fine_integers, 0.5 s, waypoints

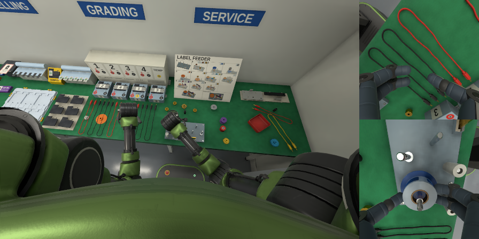R 412 78 43, -2 0 -100, -100 -6 2, 50, tips 0 -34 132, 12 33 134, -12 34 134. L 425 321 72, 1 -1 -100, 76 65 0, 28, tips 0 23 129, 12 -22 130, -12 -22 131. Base. Camera 93 7 843, 42 4 -91, 10 -100 0
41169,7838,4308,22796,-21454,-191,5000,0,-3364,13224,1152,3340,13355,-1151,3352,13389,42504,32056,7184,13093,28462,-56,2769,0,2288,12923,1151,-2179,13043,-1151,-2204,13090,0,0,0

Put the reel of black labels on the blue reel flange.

41231,7821,3926,22798,-21448,-185,3506,0,-2501,12997,1152,2569,13149,-1152,2585,13197,42532,32000,7212,13094,28464,-48,2789,0,2254,12913,1152,-2190,13040,-1151,-2215,13082,56,-21,-1
